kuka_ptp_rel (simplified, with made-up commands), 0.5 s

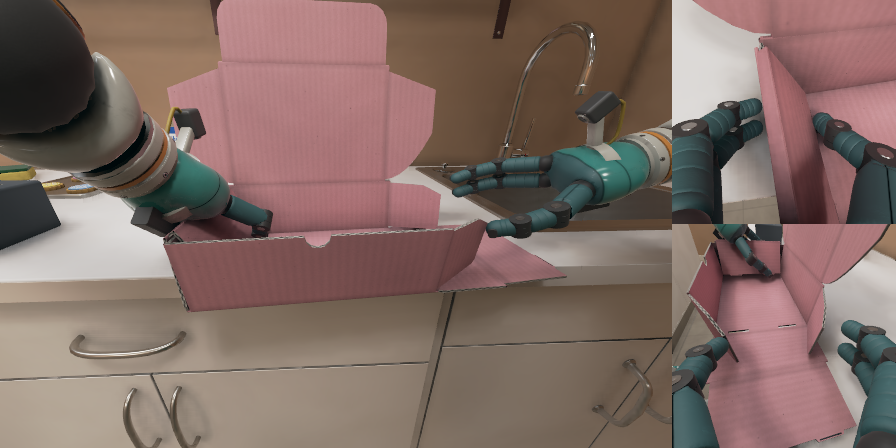R joints 29 47 -5 93 -68 73 -161, 482 -196 975, 19 92 -34, 98 -15 12, 104, tips 0 -62 146, 12 60 147, -12 60 147. L joints 112 53 -120 126 -149 58 28, 496 116 934, 69 -11 -71, -15 -99 0, 46, tips 0 36 145, 12 -28 146, -12 -28 147. Torso joints 481. Base. Head -3 24. Camera 200 -4 1072, 92 -4 -40, -5 -100 0

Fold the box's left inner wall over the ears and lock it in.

R: PTP_REL {A1 1.52, A2 -0.75, A3 -0.79, A4 -2.48, A5 -0.83, A6 -0.24, A7 -1.00}
R: GRIP(77.5)
R: SET_thumb({thumb_x 0.0, thumb_y 10.6, thumb_z 0.1})
R: SET_index({index_x 0.0, index_y -10.2, index_z -0.1})
R: SET_middle({middle_x 0.0, middle_y -9.9, middle_z -0.1})
L: PTP_REL {A1 -0.03, A2 0.00, A3 0.01, A4 0.04, A5 -0.05, A6 0.04, A7 0.03}
L: GRIP(44.8)
L: SET_thumb({thumb_x 0.0, thumb_y 0.5, thumb_z 1.1})
L: SET_middle({middle_x 0.0, middle_y -0.8, middle_z -1.0})
